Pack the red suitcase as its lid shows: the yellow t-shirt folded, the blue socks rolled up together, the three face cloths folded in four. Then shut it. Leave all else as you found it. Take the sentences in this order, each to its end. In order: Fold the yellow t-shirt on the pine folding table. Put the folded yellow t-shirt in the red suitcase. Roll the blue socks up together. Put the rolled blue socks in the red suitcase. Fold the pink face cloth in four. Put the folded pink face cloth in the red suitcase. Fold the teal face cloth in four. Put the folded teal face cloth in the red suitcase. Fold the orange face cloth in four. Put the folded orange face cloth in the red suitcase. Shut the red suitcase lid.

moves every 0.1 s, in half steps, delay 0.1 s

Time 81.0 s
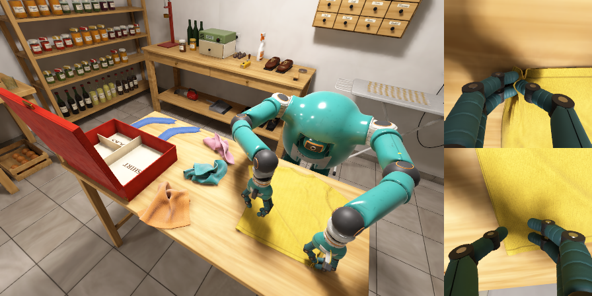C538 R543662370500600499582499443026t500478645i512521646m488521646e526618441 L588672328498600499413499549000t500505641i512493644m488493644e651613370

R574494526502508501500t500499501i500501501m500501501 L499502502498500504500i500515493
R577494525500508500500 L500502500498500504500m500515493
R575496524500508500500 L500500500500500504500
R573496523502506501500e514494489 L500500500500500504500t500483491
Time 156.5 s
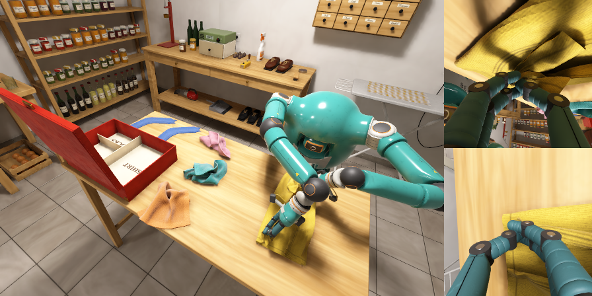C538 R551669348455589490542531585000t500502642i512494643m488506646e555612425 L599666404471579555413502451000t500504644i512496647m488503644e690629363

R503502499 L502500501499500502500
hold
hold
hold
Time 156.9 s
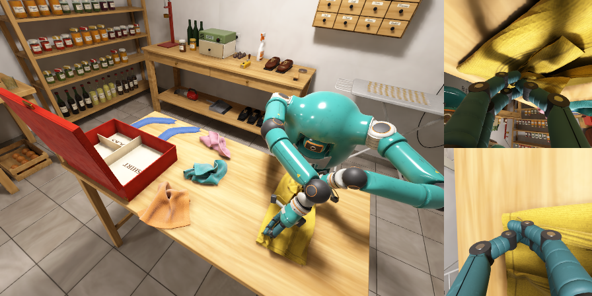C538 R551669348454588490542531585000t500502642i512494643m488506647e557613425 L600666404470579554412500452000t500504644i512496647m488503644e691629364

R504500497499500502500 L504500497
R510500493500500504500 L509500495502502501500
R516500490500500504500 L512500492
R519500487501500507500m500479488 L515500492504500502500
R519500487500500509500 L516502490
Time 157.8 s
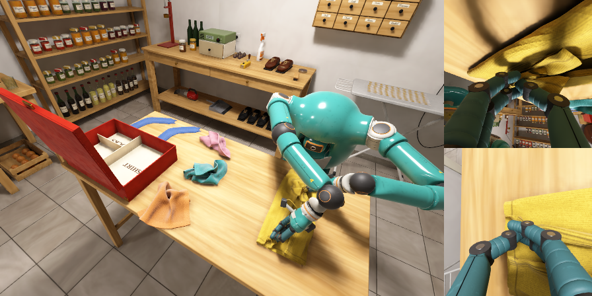C538 R557669344447584490539535585000t500502642i512494643m488506647e570616422 L605666401469577556412500452000t500504644i512496647m488503644e697630365

hold
R500500500
hold
hold
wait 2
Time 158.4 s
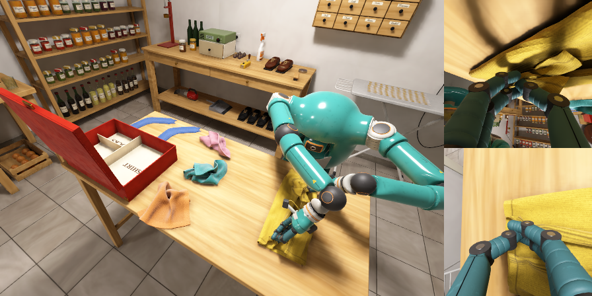C538 R558669343446584490539535585000t500502642i512494643m488506647e571616421 L605666401469577556412500452000t500504644i512496647m488503644e697630365

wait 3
R497500501 L496500503
R494500504499500497500 L492500507
R490502507500500496500 L487502509498500499500
R488502508500500496500 L484502510
R488502508500500496500 L483502512496500498500
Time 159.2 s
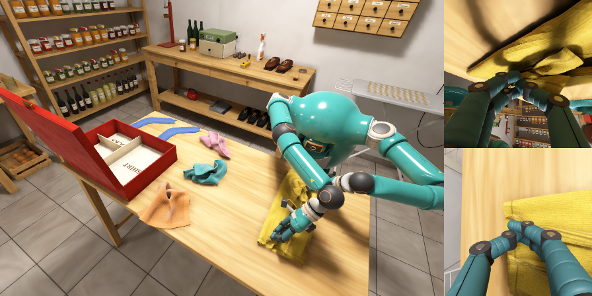C538 R556669344448585490540535585000t500502642i512494643m488506647e567615422 L603666402469577556412500452000t500504644i512496647m488503644e696630364

R488502508498500495500e473486505 L486500511
R491502505500500496500e481492507 L487500509
R492502503e489496504 L490502507
R496506503501500498500 L496504505498500499500
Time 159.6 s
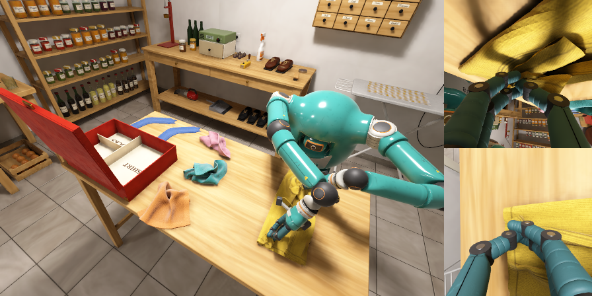C538 R554669345451586489541534585000t500503642i512494643m488505646e562613423 L600666404470578554412499452000t500504644i512496647m488503644e692629364

hold
hold
L500500500
hold
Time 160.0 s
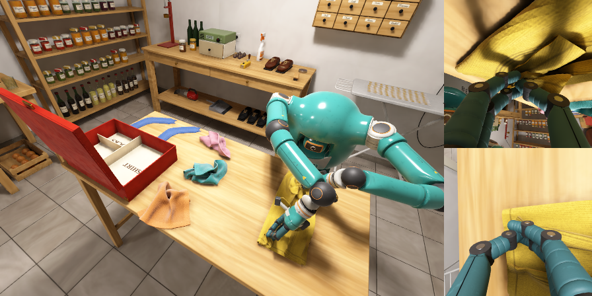C538 R554670346451587489541533585000t500503642i512494643m488505646e561613423 L600667405470579554412499452000t500504644i512496647m488503644e691630364

Rt500517489m500481489 Lt500477485i500521488m500513492
Rt500508494i500497497m500488493 Lt500486491i500513493m500505496
Rt500491501i500513502m500503498 Lt500502498i500498498m500490501
Rt500480503i500519503m500513500 Lt500515501i500487500m500481503
Rt500477505m500515501 Lt500517502i500484501
Ri500520506 Lt500516502i500486501m500486502
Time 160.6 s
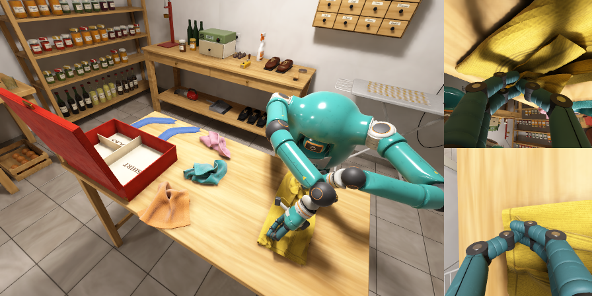C538 R554670346451587489541533585000t500499640i512497641m488508645e561613423 L600667405470579554412499452000t500508643i512492646m488495645e691630364

Rt500485505i500520506m500505501 Lt500506501i500494500
Rt500496501i500510502 Lt500501500i500499500m500497500
hold
Lt500499500
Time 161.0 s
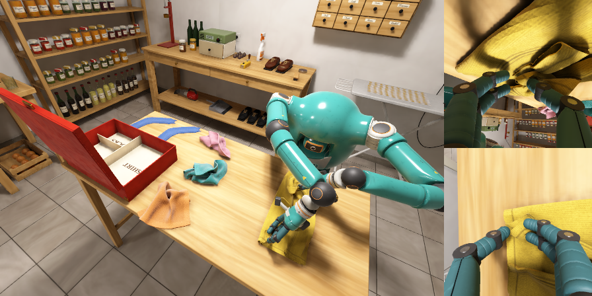C538 R554670346451587489541533585021t500480646i512517646m488519647e561613423 L600667405470579554412499452024t500521646i512480647m488481647e691630364

hold
hold
R503482499499500497500 L508482497496500498500
R505466498497500492500 L516462494493500497500
R509456500494500489500 L523454493490500493500
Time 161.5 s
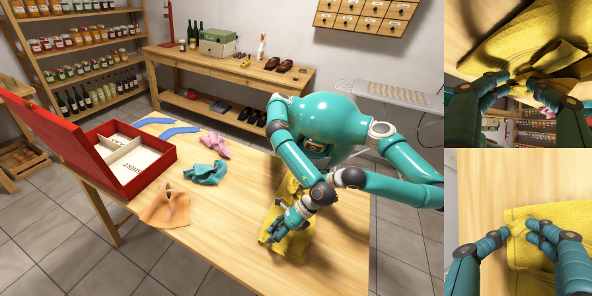C538 R554669346452587489541533585022t500480646i512519646m488519647e561612424 L600666405470579553412499452022t500520645i512481647m488481647e691629364

R509458504495502487500 L528456493488502492500
R508462511496508485500 L528466493487502494500
R506472516496516485500 L526476492486500496500
R505478522498520486500 L525482494486500496500
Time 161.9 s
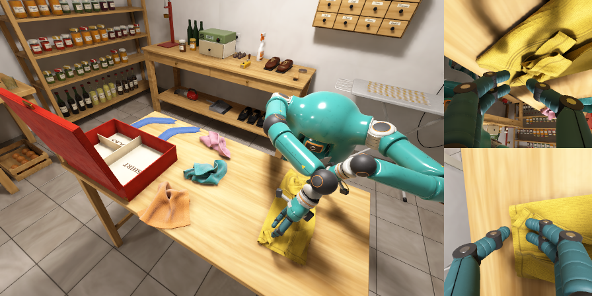C538 R556660346460591487546532582022t500480646i512519646m488519647e557607425 L606657403474585546412499453022t500520645i512481647m488481647e693621364

R505478527498520486500 L525484494486502496500
R505480533498520486500 L527486495486502496500
R503480541497522488500 L527486495486500496500
R504484548498522486500 L524488496488502497500
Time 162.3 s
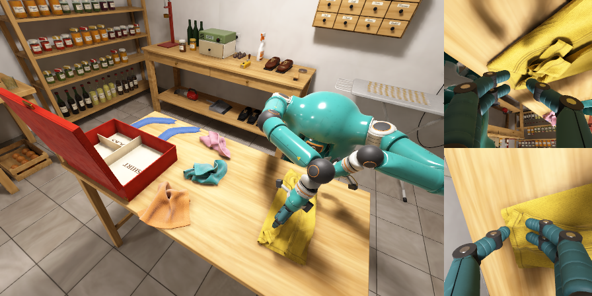C538 R557655352468594490561528574022t500480646i512519646m488519647e551604428 L611653401477590537412496453022t500520645i512481647m488481647e697617365

R502484552498520486500e447480533 L524488496488502497500e514474504
R501486560498520486500 L523490498486502496500
R503486565498520486500 L523490498486500496500
R499490572498520486500 L523492498486500496500
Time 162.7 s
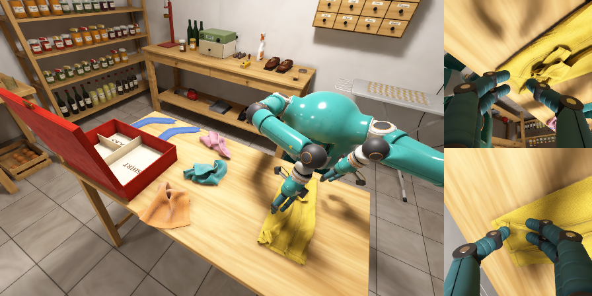C538 R558652364476597492575524562022t500480646i512519646m488519647e539600435 L617651400479594528411494454022t500520645i512481647m488481647e700612366

R498492576500520487500 L521494497486500496500
R498492585500520485500 L521496499486502496500
R498494590499520484500e439492564 L521496499488502497500
R495494597498522486500 L522496501488502497500
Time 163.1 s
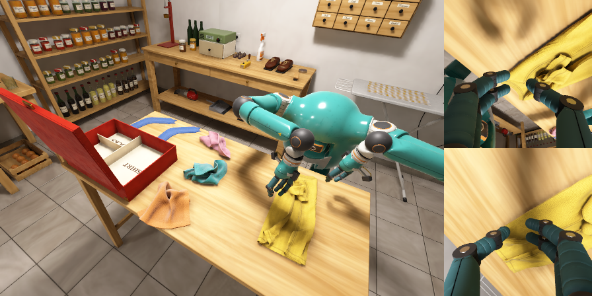C538 R558650380485599493585516550022t500480646i512519646m488519647e526600446 L622649399482597519411492455022t500520645i512481647m488481647e702609367

R496496599500520487500 L520498500486500496500
R496498584499516488500 L515498500488500497500
R495500562500512491500 L511498501493500497500
R498500532 L506500501
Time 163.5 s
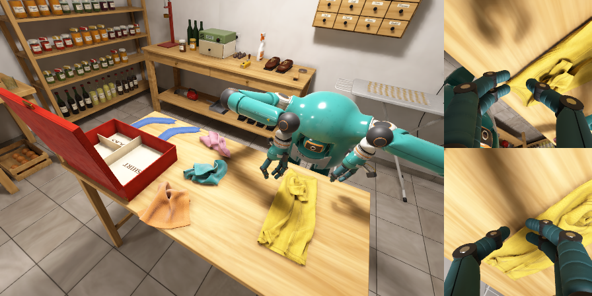C538 R557649400494599492593509537022t500480646i512519647m488519647e514599462 L626649399484598510411490457022t500520645i512481647m488481647e704606368

hold
hold
hold
R505500498500496500500t500496500i500504500m500504500
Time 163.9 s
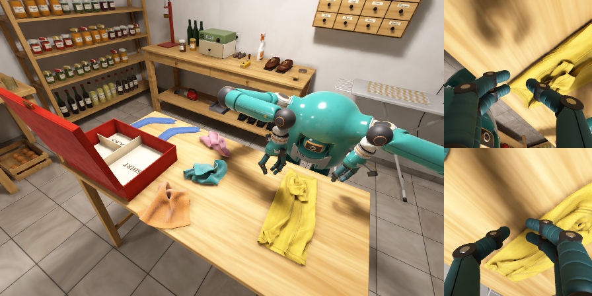C538 R557649404496600492594507534022t500480646i512519647m488519647e512599465 L627649399485598509410490457022t500520645i512481647m488481647e704606368

R514502498500490500500t500488500i500513500m500513500
R522502495503484499500t500482500i500518500m500518500
R526504492503482499500
R528506493503480499500
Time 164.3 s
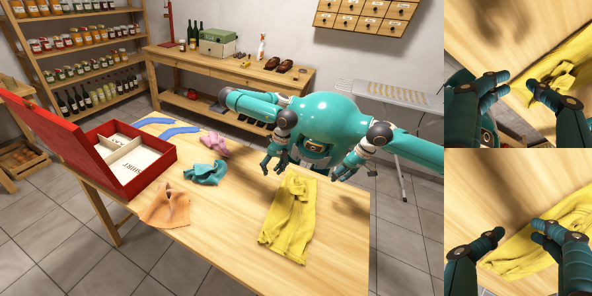C538 R560649404496600493591506541043t500469646i512530647m488530647e513599463 L626649399485598509410490457022t500520645i512481647m488481647e704606368

R529510494503480499500e515498478
R529510496503480499500i500502500
R530512496503480499500
R530514496503480499500
